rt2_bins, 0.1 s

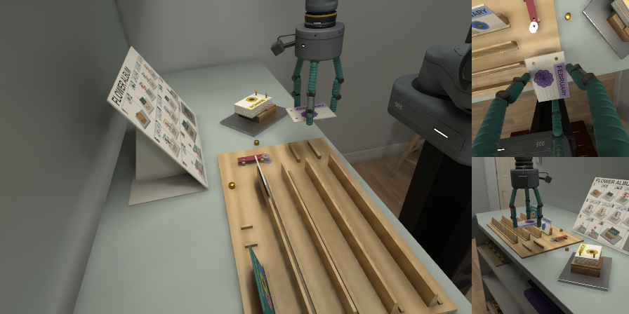R 334 -98 126, 1 -1 -100, 48 -88 1, 87. Camera 606 514 461, -9 -81 -58, -98 17 -9

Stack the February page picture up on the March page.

0 128 128 129 128 128 128 103
